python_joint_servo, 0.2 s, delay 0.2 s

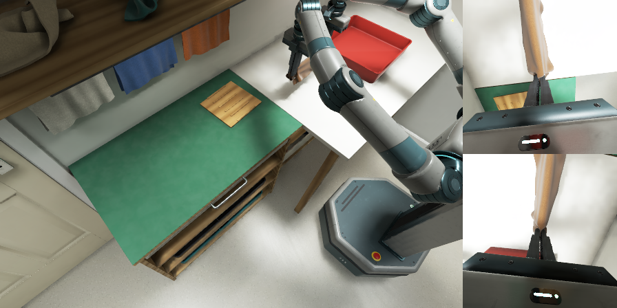R joints 119 8 -110 54 122 -96 -47, 719 -63 162, 0 0 -100, 100 0 0, 4. L joints 121 16 -113 60 122 -94 -51, 720 141 154, 0 0 -100, -100 0 0, 5. Torso joints 457. Base. Camera 269 932 903, 38 -36 -85, -69 -72 0
right.servo_j([2.085, 0.139, -1.915, 0.943, 2.126, -1.669, -0.826])
right.gripper.move(0.004)
left.servo_j([2.106, 0.279, -1.967, 1.046, 2.122, -1.642, -0.892])
left.gripper.move(0.005)
torso.move(0.457)
base.move(0.000, 0.000, 0.000)

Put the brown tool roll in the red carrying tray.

right.servo_j([2.084, 0.139, -1.914, 0.942, 2.127, -1.667, -0.827])
right.gripper.move(0.000)
left.servo_j([2.105, 0.277, -1.967, 1.044, 2.123, -1.641, -0.893])
left.gripper.move(0.000)
base.move(-0.001, -0.029, 0.001)
